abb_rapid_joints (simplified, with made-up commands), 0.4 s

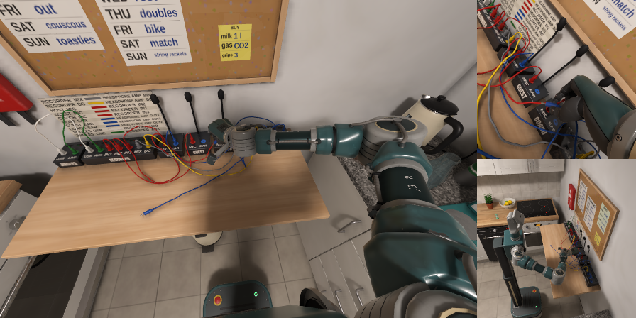R joints 80 37 -101 105 14 -45 69, 616 12 1041, 43 7 -90, 75 52 40, 0, tips 15 37 125, 17 59 126, 7 45 63, -10 43 56, -22 41 51. Torso joints 812. Base. Head -7 52. Camera 129 -12 1527, 61 -7 -79, -12 -99 0
MoveAbsJ [80.0,36.9,-100.6,105.5,14.5,-45.0,69.2], v10, fine, tool0;
g_MoveTo 0.0;
Set_thumb [15.2,37.4,124.9];
Set_index [16.7,58.5,126.5];
Set_middle [6.8,44.9,62.8];
Set_ring [-9.7,42.7,56.4];
Set_little [-22.0,41.5,50.8];
Set_torso [812.3];
Set_base [0.0,0.0,0.0];
Set_head [-6.9,51.6];

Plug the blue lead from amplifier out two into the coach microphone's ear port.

MoveAbsJ [87.3,34.8,-109.1,101.5,18.1,-40.4,56.1], v100, fine, tool0;
Set_thumb [16.6,51.2,120.4];
Set_index [18.5,43.3,121.3];
Set_middle [6.8,44.3,63.5];
Set_ring [-9.8,42.9,56.4];
Set_little [-21.8,41.5,50.7];
Set_torso [813.4];
Set_base [0.0,-0.1,0.0];
